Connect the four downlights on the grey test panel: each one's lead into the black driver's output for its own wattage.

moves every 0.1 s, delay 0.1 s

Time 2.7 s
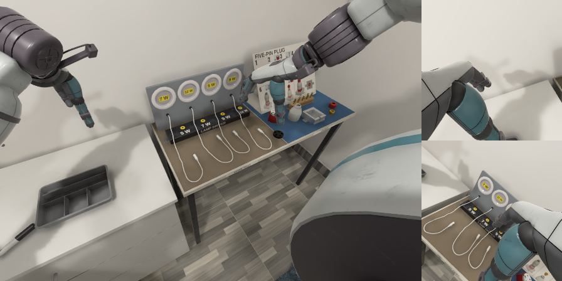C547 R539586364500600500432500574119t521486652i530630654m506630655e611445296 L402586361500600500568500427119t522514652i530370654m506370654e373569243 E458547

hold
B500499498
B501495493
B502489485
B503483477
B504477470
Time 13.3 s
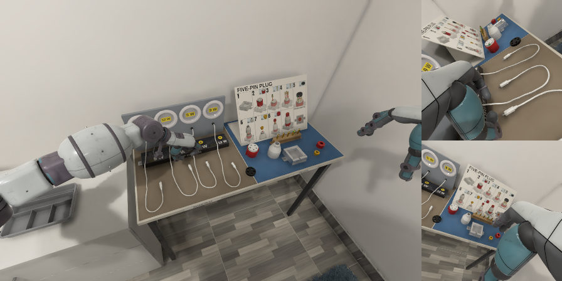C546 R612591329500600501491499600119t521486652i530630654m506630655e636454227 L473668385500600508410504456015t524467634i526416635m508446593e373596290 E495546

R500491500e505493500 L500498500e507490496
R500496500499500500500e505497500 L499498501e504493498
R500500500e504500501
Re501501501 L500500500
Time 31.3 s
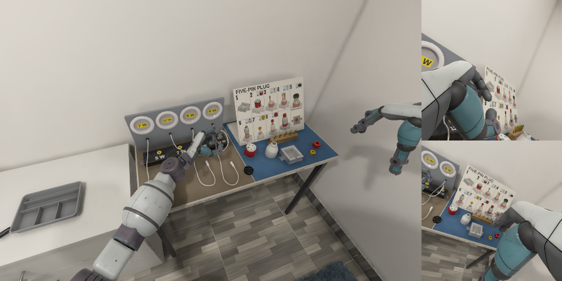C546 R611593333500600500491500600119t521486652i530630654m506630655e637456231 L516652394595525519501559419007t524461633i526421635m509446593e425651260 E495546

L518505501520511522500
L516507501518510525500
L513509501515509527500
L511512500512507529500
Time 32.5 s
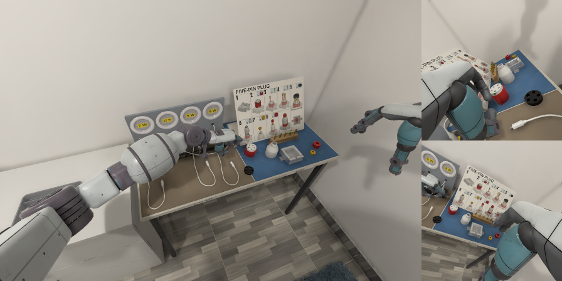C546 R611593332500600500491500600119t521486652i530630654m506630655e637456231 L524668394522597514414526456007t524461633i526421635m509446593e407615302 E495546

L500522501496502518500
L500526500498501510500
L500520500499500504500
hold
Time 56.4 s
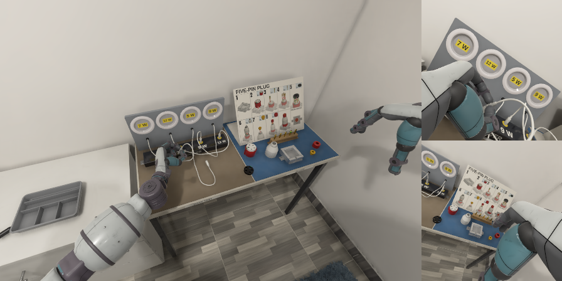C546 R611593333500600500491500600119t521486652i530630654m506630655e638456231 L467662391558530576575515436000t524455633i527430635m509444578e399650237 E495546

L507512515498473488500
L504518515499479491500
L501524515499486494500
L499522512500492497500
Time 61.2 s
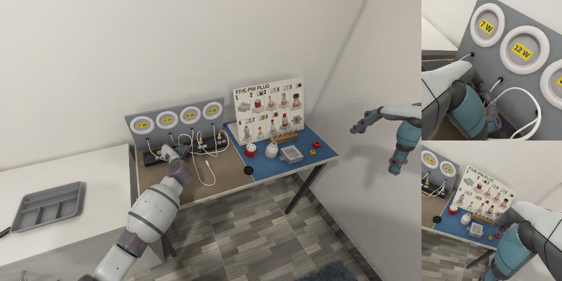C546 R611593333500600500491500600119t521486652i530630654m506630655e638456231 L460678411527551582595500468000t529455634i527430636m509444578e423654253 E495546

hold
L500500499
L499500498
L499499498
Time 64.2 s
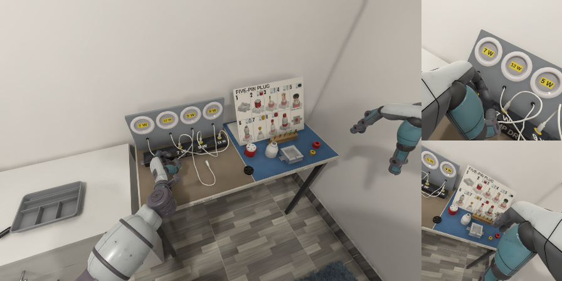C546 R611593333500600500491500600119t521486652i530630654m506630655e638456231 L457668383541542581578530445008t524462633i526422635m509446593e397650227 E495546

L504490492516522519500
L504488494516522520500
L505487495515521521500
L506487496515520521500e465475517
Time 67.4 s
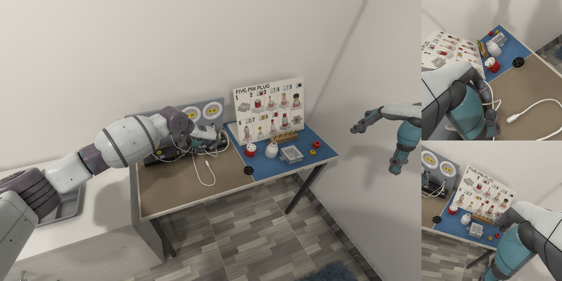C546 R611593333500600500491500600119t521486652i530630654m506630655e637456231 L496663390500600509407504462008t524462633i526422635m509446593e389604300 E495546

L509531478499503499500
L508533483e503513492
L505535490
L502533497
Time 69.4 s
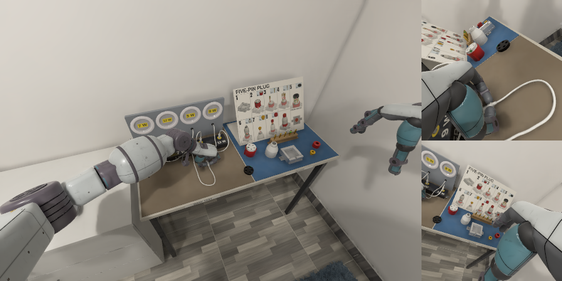C546 R611593333500600500491500600119t521486652i530630654m506630655e638456231 L497688389502600508407504465000t524456633i527429635m509446593e396613297 E495546

Lt501493497i501506497m500501496
hold
Li501506498m500500496
Lm500500496
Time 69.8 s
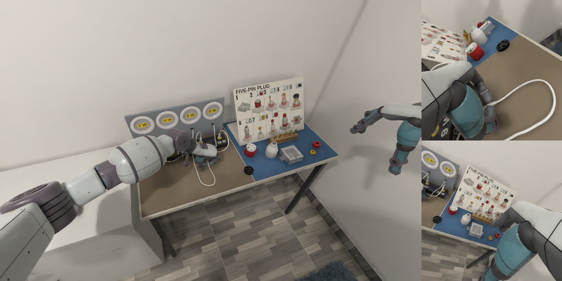C546 R611593333500600500491500600119t521486652i530630654m506630655e638456231 L497688389502600508407504465000t524455632i527429634m509447588e396613297 E495546

Lm500500496
Lm500500496
hold
L499502499m500500496
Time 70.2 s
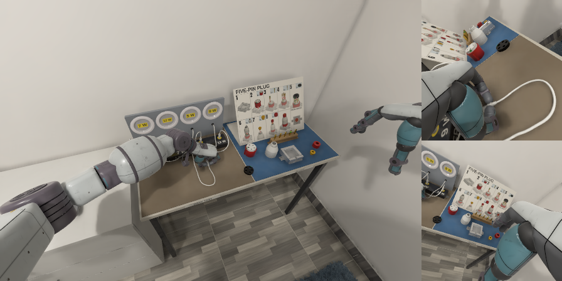C546 R611593333500600500491500600119t521486652i530630654m506630655e638456231 L497688389502600508407504465000t524455633i527429634m509446583e396613297 E495546

L499498499
L500494497
L502489494t501493497m500499498
L503483490
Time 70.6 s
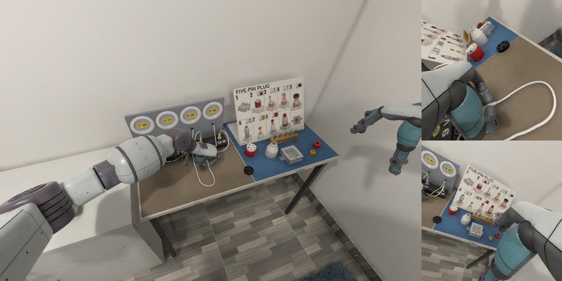C546 R611593333500600500491500600119t521486652i530630654m506630655e638456231 L497686388501600508407504465000t524455633i527430635m509446580e395613297 E495546

L504471489
L500459490e485483503
L490450492e477477502
L476451492
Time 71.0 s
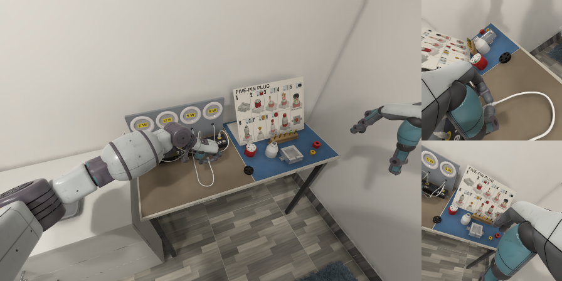C546 R611593333500600500491500600119t521486652i530630654m506630655e638456231 L497671384501600508407504465000t524455633i527430635m509445579e388607297 E495546

L457466495
L445481498499499498500
L447494500499494489500
L459499501500489480500
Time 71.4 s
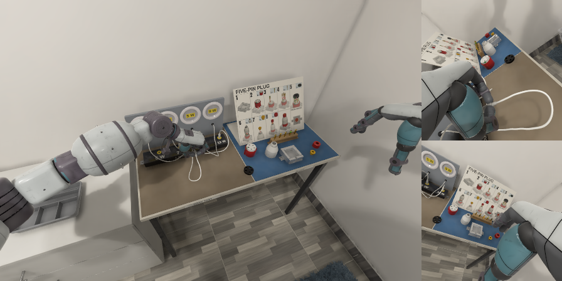C546 R611593333500600500491500600119t521486652i530630654m506630655e638456231 L479661383506599508408509462000t524455633i527430635m509445579e374602288 E495546

L471502501501486474500
L480502501501484472500
L484502500499483471500
L485503501498483472500
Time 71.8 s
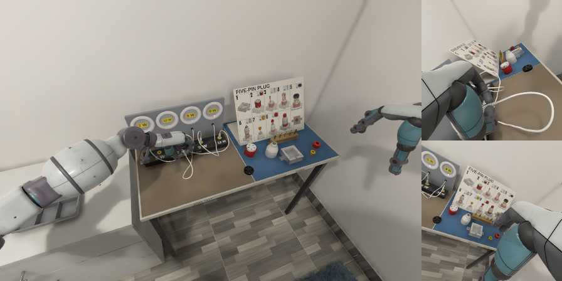C546 R611593333500600500491500600119t521486652i530630654m506630655e638456231 L471661383540591513427540445000t524455633i527430635m509445579e367611270 E495546

L485503501497482472500
L486503500496481473500e511536457
L485503500495481473500e516537457
L485502501494480474500
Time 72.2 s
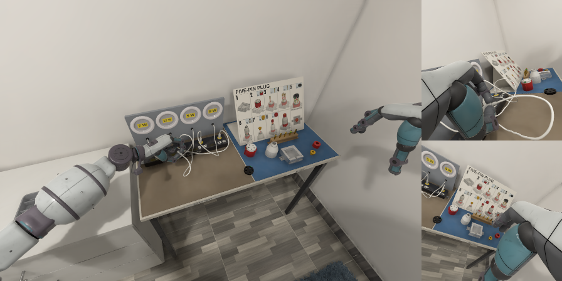C546 R611593333500600500491500600119t521486652i530630654m506630655e638457231 L466660384566572522461557428000t524455633i527430635m509445579e370624254 E495546

L486505500493480475500
L487504499493479475500
L486503499493478476500
L485504499492477477500
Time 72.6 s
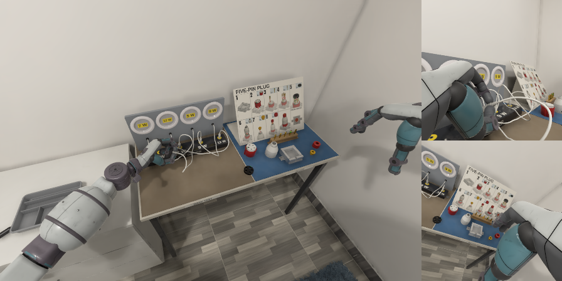C546 R611593333500600500491500600119t521486652i530630654m506630655e638457231 L460661384578550536503556417000t524455633i527430635m509445579e380638238 E495546

L486503500491477478500
L487504500491476479500
L488504500491475480500
L488505500491474481500
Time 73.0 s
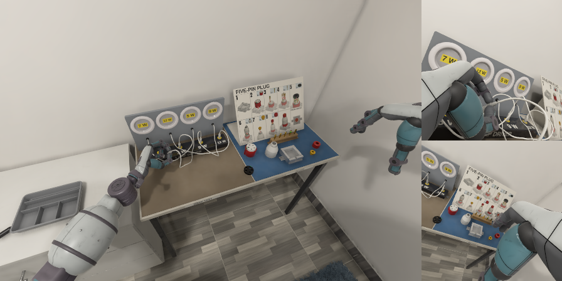C546 R611593333500600500491500600119t521486652i530630654m506630655e638457231 L454661385576533556543539419000t523455633i527430635m509445579e390646226 E495546

L488505501492473482500e544524477
L489506502492472483500e555527479
L490508502492471484500e566527483
L490507503493471486500e572524490
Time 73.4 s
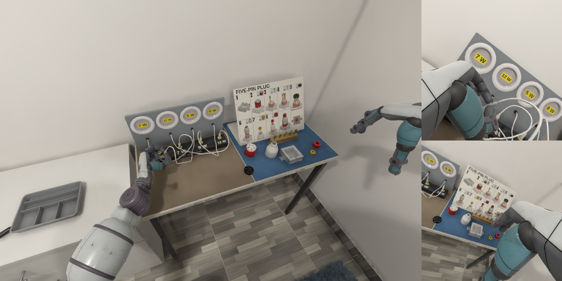C546 R611593333500600500491500600119t521486652i530630654m506630655e638456231 L448662386558525578577516438000t523455633i527429635m509445579e408655218 E495546

L491511505494473488500e570520497
L492516506495476490500e551513506
L493520511497483494500e522505515
L494521513499489497500e508501517
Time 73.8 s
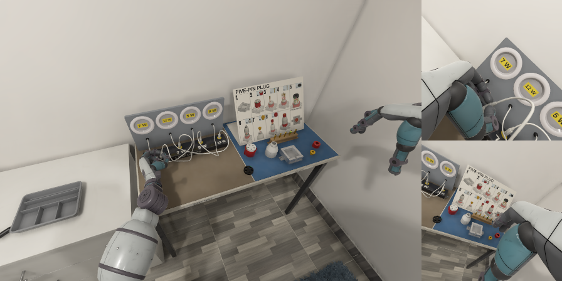C546 R611593333500600500491500600119t521486652i530630654m506630655e637456231 L443667389534524591593501464000t523455633i527429635m509445579e426660219 E495546

L496516509
hold
hold
hold
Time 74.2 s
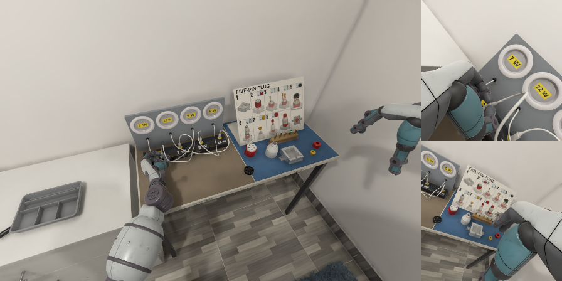C546 R611593333500600500491500600119t521486652i530630654m506630655e638456231 L442671391531523592595500468000t523455633i527429635m509445579e427660222 E495546

hold
hold
L495502508
L491503516
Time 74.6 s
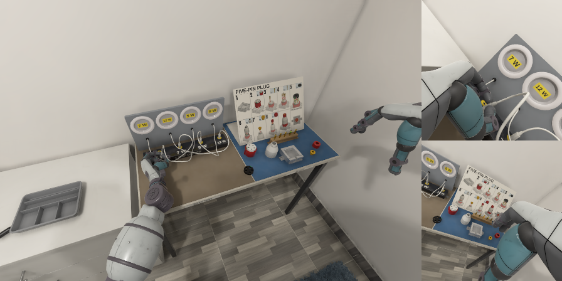C546 R611593333500600500491500600119t521486652i530630654m506630655e638456231 L442672392531524592595500468000t523455633i527429635m509445579e427660223 E495546

L488503523
L489503524
L490502520
L492502515
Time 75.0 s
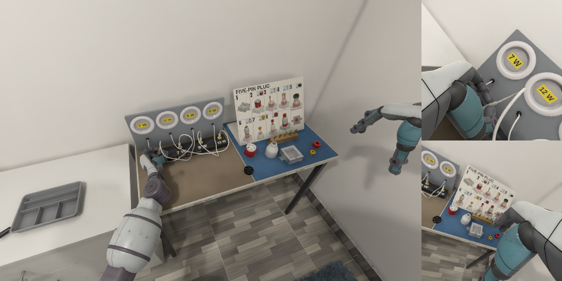C546 R611593333500600500491500600119t521486652i530630654m506630655e638456231 L438673401531523592595500468000t523455633i527429635m509445579e426659231 E495546

L495501507
hold
L500500500
hold
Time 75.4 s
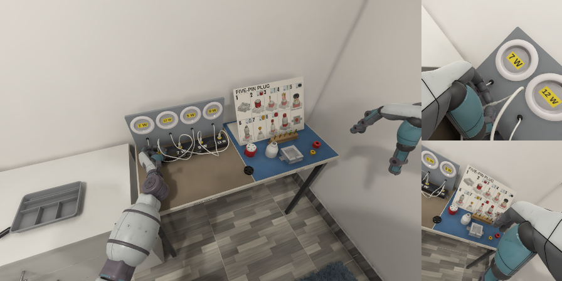C546 R611593333500600500491500600119t521486652i530630654m506630655e638456231 L436673403531524592595500468000t523455633i527429635m509445579e425659233 E495546

hold
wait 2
L499501501
L499502503
L499503503
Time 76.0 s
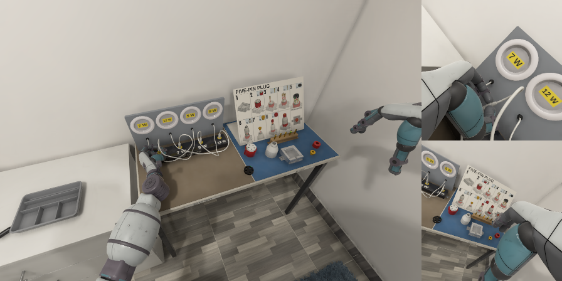C546 R611593333500600500491500600119t521486652i530630654m506630655e638456231 L436673403531524592595500468000t523455633i527429635m509445579e425659234 E495546

L499504503
L499505503e497499503
L499504503e493497505
L500500500e500500500
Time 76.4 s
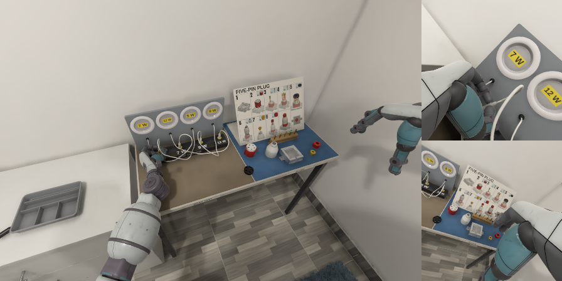C546 R611593333500600500491500600119t521486652i530630654m506630655e638456231 L436675405531523592595500468000t524455633i527430635m509445579e424658235 E495546

hold
L501500499
hold
hold
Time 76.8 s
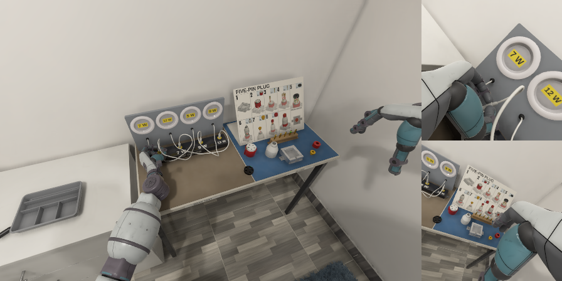C546 R611593333500600500491500600119t521486652i530630654m506630655e638456231 L436675404531524592595500468000t524455633i527430635m509445579e425659235 E495546

hold
Li501507497m500499500
L500502500t502487494i502512493m500499501
L500505499t504481490i504518489
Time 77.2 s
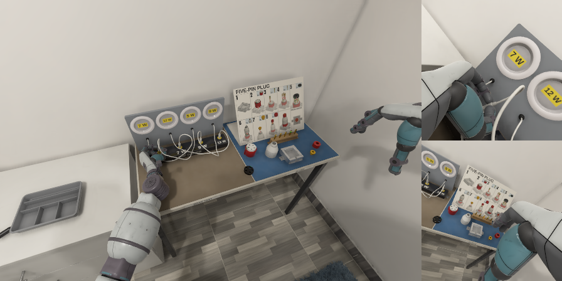C546 R611593333500600500491500600119t521486652i530630654m506630655e638456231 L436674404531524592595500468000t524455632i527430635m509445579e425659235 E495546

L501507497t503481490
L501508496i504519489m500500499
L500507496497500500500
L499507496494500501500
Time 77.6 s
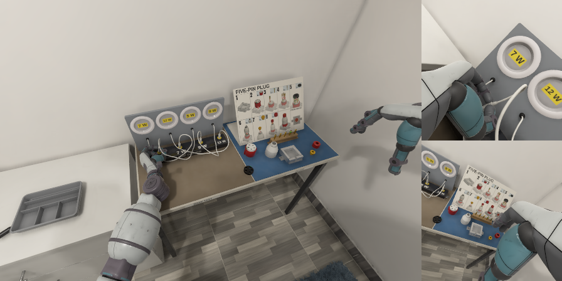C546 R611593333500600500491500600119t521486652i530630654m506630655e638457231 L436675404531524592595501468000t524454632i527430635m509444580e425659235 E495546

L497508495491500503500
L496508494487499504500
L495508493485499504500t503481490i504520488
L495507493484499504500
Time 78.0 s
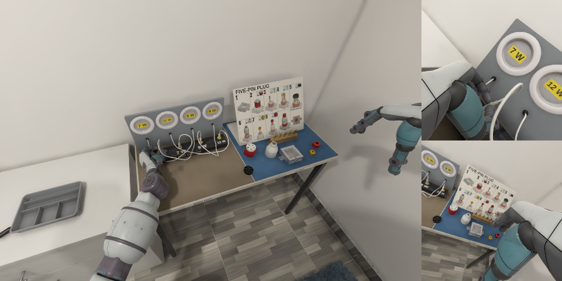C546 R611593333500600500491500600119t521486652i530630654m506630655e638457231 L436676403529537588595501468000t525454633i527430636m509444579e418657237 E495546

L495507494486500504500
L497507496491500502500t501479488
L499505498495500501500
L499505498
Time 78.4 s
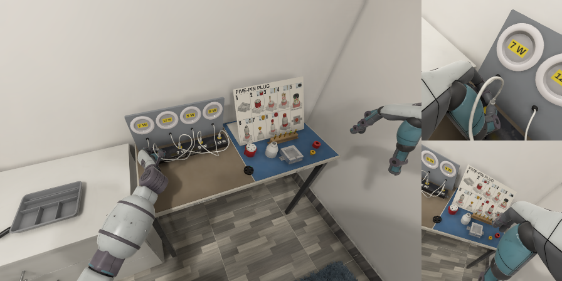C546 R611593333500600500491500600119t521486652i530630654m506630655e638456231 L435678402527550582595500468000t527455634i527429637m509444579e414655239 E495546

hold
hold
hold
Lt501477487i505522485
L499508497497500501500t501475486i505524484
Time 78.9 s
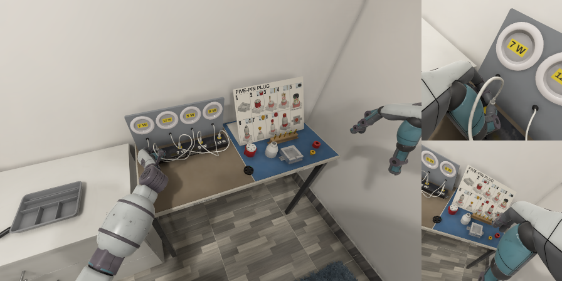C546 R611593333500600500491500600119t521486652i530630654m506630655e637456231 L434678402527551581595500468000t527455634i527429637m509444579e413655239 E495546

L499510497494500502500t501475485
L499512497492500502500
L499513497492500502500
L499512497
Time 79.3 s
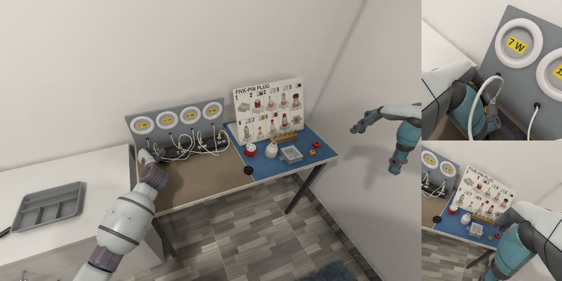C546 R611593333500600500491500600119t521486652i530630654m506630655e638457231 L434679402526558577595500468000t528455634i527429637m509444579e412654242 E495546

L499511496
L499512496
hold
hold
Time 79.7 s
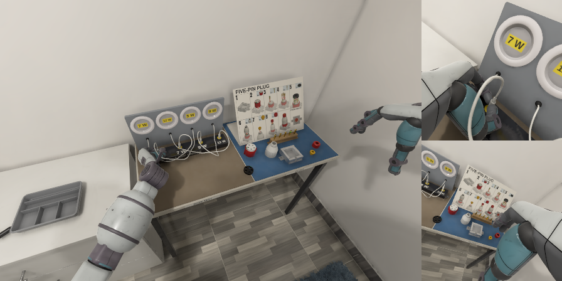C546 R611593333500600500491500600119t521486652i530630654m506630655e638457232 L434679402526559577595500468000t528455634i527429637m509444579e412654242 E495546

hold
L499512497497500500500
L500513497496500501500
L500513497495499501500
L500514498495499501500
